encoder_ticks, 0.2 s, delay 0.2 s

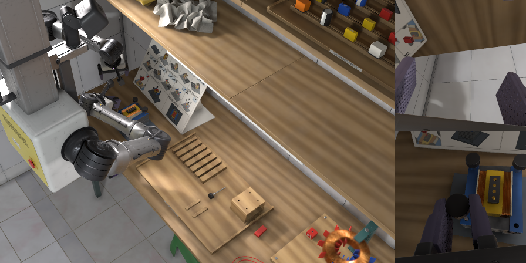R joints 53 -8 -95 103 -2 -101 87, 384 192 154, 81 17 -56, 20 -98 0, 22. L joints 83 51 -87 127 71 -105 -44, 434 250 252, 16 30 -94, -88 47 0, 94. Torso joints 387. Base. Camera -344 -1048 1544, 47 47 -74, 73 -68 3
2648,1957,967,3218,2020,893,3043,22,2993,2629,1053,3497,2856,852,1550,94,387,0,0,2048

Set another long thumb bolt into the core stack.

2638,1960,959,3207,2010,907,3049,0,2993,2629,1053,3497,2856,852,1550,94,387,0,0,2048
